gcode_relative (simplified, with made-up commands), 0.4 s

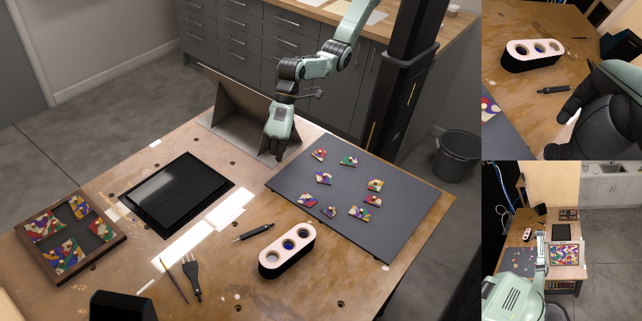R -115 733 168, 0 -1 -100, -46 89 -1, 17, tips 19 31 148, 20 81 150, 8 53 89, -13 49 79. Base. Camera -715 1456 1027, 53 -49 -69, -67 -74 0

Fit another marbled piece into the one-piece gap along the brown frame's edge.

G91 G1 X-85.9 Y-11.4 Z-63.9 A0.4 B0.0 C5.5 S17.3
